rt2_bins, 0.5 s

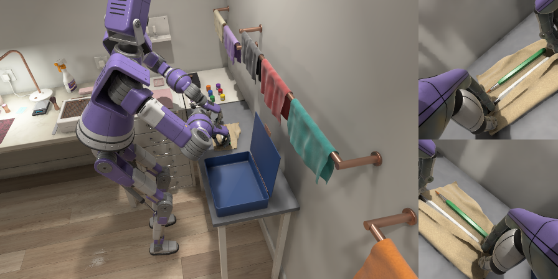R 411 -15 751, 0 0 -100, 100 10 0, 10, tips 15 34 125, 21 58 126, 4 59 126, -13 59 122. L 410 165 746, 0 -1 -100, -99 14 0, 11, tips 15 -34 125, 21 -60 126, 4 -60 125, -13 -59 122. Base. Camera 232 -1137 1757, 8 75 -65, 99 -16 -6

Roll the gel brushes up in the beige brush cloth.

0 129 128 128 128 128 128 255 128 135 127 128 121 128 128 121 127 128 121 127 131 129 128 128 128 128 255 128 122 128 128 136 128 128 134 128 128 135 128 128 128 128
